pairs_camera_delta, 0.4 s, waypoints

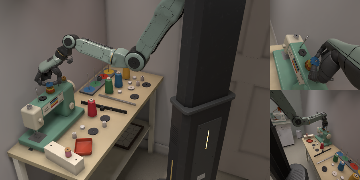R -440 -24 1603, -5 85 52, -98 6 -19, 18, tips 23 31 128, 23 82 131, 8 54 76, -13 50 68. Base. Camera 1102, 0 -84 -54

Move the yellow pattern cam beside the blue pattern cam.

position x=+0 y=-13 z=-8 rotation rx=+0.0 ry=+0.0 rz=-0.1 grip=-15 thumb thumb_x=+0 thumb_y=+7 thumb_z=-3 index index_x=+1 index_y=-9 index_z=-3 middle middle_x=+0 middle_y=+0 middle_z=+0 ring ring_x=+0 ring_y=+2 ring_z=-1 | base forward=+0 left=+0 turn_left=+0.0
